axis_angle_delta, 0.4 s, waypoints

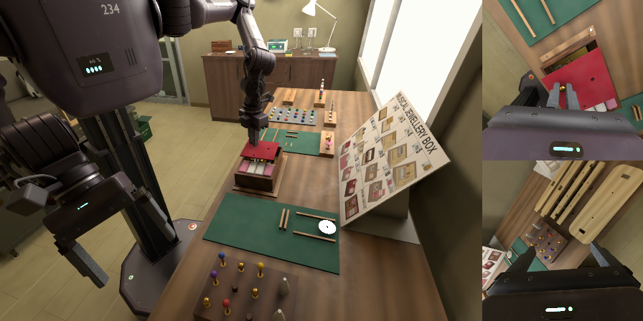R 439 -181 230, 56 7 -82, -36 -88 -32, 110. L 249 354 102, 0 0 -100, 98 -20 0, 12. Base. Camera 709 -211 550, -55 59 -59, 75 65 -5

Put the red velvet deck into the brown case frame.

left position: 0.0 0.0 -0.6; rotation: 0.73 -0.68 -0.11 0.2; gripper: 0.0
base: 0.0 0.0 0.0
